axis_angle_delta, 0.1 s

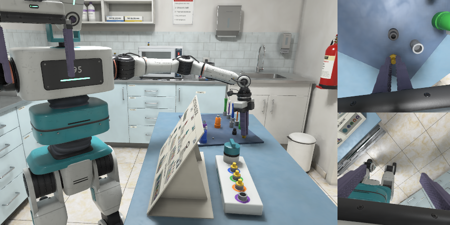R 345 -140 405, 0 0 -100, 0 -100 0, 128. L 353 737 39, 12 2 -99, -14 99 0, 11. Base. Camera 1002 -264 495, -75 59 -30, 62 79 1

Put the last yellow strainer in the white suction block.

left position: 0.0 0.0 0.5; gripper: 0.0
base: 0.0 0.0 0.0
